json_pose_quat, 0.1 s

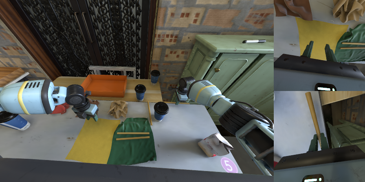R 628 -289 48, 0 0 -100, 100 0 0, 11. L 414 284 130, 0 0 -100, -13 -99 0, 40. Base. Head 3 45. Camera 161 4 630, 71 4 -71, 5 -100 0
{"right": {"position": [0.628, -0.289, 0.048], "rotation": [0.002, -0.708, -0.706, -0.002], "gripper": 0.011}, "left": {"position": [0.414, 0.284, 0.130], "rotation": [0.002, 0.998, -0.064, 0.000], "gripper": 0.040}, "base": [0.000, 0.000, 0.000], "head": [0.054, 0.786]}

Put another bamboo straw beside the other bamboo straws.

{"right": {"position": [0.626, -0.288, 0.079], "rotation": [0.005, -0.708, -0.706, 0.002], "gripper": 0.008}, "left": {"position": [0.414, 0.284, 0.129]}}
